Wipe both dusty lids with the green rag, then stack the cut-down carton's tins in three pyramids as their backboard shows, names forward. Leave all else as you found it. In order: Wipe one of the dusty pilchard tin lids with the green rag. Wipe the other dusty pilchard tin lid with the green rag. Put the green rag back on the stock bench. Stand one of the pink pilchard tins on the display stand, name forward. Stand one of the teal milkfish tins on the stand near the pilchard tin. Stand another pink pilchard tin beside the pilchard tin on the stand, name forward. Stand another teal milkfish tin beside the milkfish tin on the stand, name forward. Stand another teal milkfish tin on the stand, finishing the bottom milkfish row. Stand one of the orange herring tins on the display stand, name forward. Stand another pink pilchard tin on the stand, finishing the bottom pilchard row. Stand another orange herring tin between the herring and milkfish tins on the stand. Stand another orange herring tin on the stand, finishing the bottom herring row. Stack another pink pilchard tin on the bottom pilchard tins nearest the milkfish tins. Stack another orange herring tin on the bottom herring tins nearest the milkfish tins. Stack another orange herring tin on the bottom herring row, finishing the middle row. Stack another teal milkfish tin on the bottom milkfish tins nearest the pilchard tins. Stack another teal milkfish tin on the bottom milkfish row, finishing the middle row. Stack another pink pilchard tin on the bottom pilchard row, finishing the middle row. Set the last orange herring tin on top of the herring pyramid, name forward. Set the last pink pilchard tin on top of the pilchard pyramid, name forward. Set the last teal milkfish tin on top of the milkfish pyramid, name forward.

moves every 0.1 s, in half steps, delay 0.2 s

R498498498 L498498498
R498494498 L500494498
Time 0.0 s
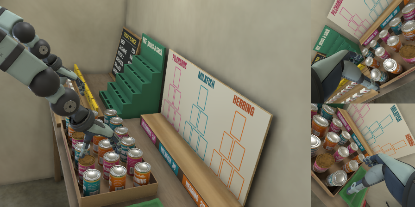C525 R472625425499600500585500552081t513490603i518589604m503590605r489590602e403529390 L431619504499600500414499449081t513510603i518411604m503411605r489410602e347542501

R500484498e504486501 L500482498e504486499
R500468498e507470503 L500466498e504468501
R500452498e504456501 L497452496e502456500
R498444498e498454498 L497446496e500454498
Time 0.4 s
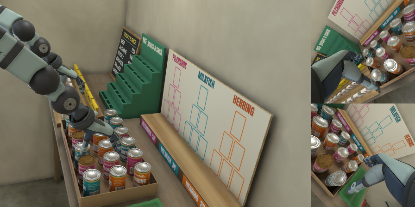C525 R473622425499600500585501552081t513490603i518589604m503590605r489590602e403528390 L431617504499600500414499449081t513510603i518411604m503411605r489410602e347541501

R498448498e500458498 L498448498e502456498
R498454498e502460500 L500452498e504458499
R500458498e505460503 L500458498e504460501
R500458498e505460503 L500458498e504460501
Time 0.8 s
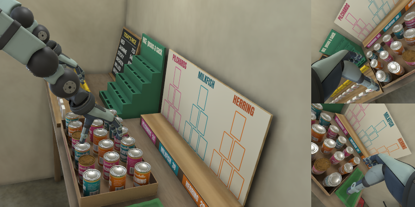C525 R472612425499600500585500552081t513490603i518589604m503590605r489590602e402518389 L431606504499600500414499449081t513510603i518411604m503411605r489410602e346531501

R498458498e504460501 L498458498e502458500
R497458496e504460501 L498458498e504460499
R497460496e507462503 L497460496e504462501
R498470498e512466508 L497470496e507466505
